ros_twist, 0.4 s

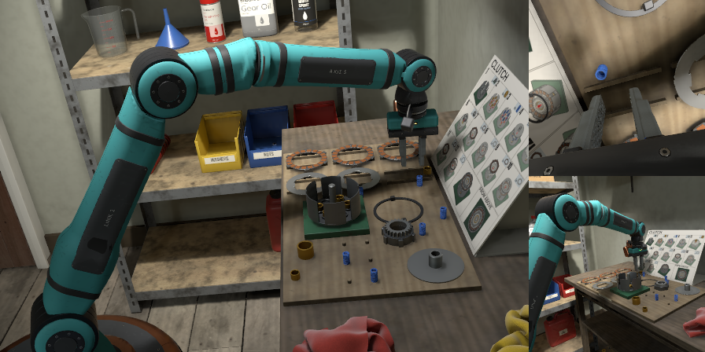R 926 91 67, -1 0 -100, -96 29 1, 30. Camera 402 -1146 793, 12 87 -48, 97 -20 -13

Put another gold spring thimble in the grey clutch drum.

twist: {linear: {x: 0.066, y: 0.021, z: -0.012}, angular: {x: 0.01, y: -0.01, z: 0.08}}
gripper: {position: 0.030}
